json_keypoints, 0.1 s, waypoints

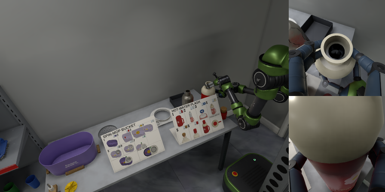R 616 67 152, 72 65 -24, 67 -74 1, 108, tips 0 -62 146, 12 63 147, -12 63 147. L 617 70 267, 76 12 -64, 16 -99 0, 50, tips 0 33 144, 12 -34 146, -12 -33 146. Base. Camera -336 1094 1205, 74 -31 -60, -47 -87 -14
{"right": {"points": [530.0, -11.2, 181.1, 573.5, 114.3, 151.7, 659.5, 19.4, 152.9], "thumb": [0.0, -62.1, 146.0], "index": [11.5, 63.0, 147.2], "middle": [-11.5, 63.2, 147.1]}, "left": {"points": [526.3, 55.3, 344.1, 622.6, 35.6, 266.8, 611.6, 104.3, 267.0], "thumb": [0.0, 33.2, 144.4], "index": [11.5, -33.5, 146.5], "middle": [-11.5, -33.4, 146.1]}, "base": [0.0, 0.0, 0.000]}

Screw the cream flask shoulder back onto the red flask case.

{"right": {"points": [529.7, -10.0, 182.1, 578.8, 109.7, 152.8, 654.2, 25.4, 153.1], "thumb": [0.0, -22.2, 145.9], "index": [11.5, 32.8, 149.2], "middle": [-11.5, 30.6, 148.4]}, "left": {"points": [525.9, 72.6, 344.3, 617.0, 43.4, 266.8, 618.2, 98.2, 267.0], "thumb": [0.0, -0.9, 131.3], "index": [11.5, -4.6, 137.5], "middle": [-11.5, -4.5, 138.2]}, "base": [-0.1, 0.4, 0.000]}
